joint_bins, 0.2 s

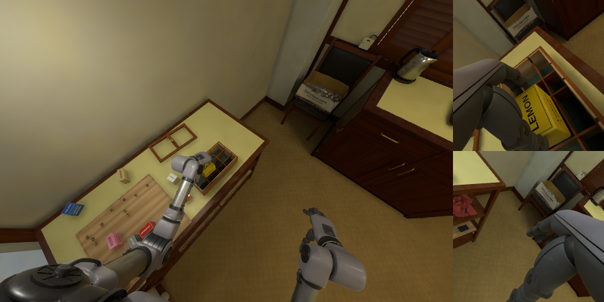R joints -18 0 137 0 -82 0, 350 -270 1103, 0 0 -100, 100 0 0, 96, tips 15 -12 123, 26 105 124, 5 106 125, -16 106 122, -40 102 103. L joints 3 1 95 16 -64 -26, 494 239 975, 1 1 -100, -92 39 -1, 75, tips 14 -2 125, 25 -92 125, 5 -92 126, -12 -43 56, -28 -40 51. Torso joints 688. Base. Camera 221 22 1783, 44 16 -88, 34 -94 0

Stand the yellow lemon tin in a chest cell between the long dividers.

128 128 128 128 128 128 255 128 128 128 128 128 128 128 128 128 128 128 128 128 128 128 128 128 124 129 132 127 160 128 128 128 128 128 128 128 128 128 128 128 128 128 128 128 128 128 128 128
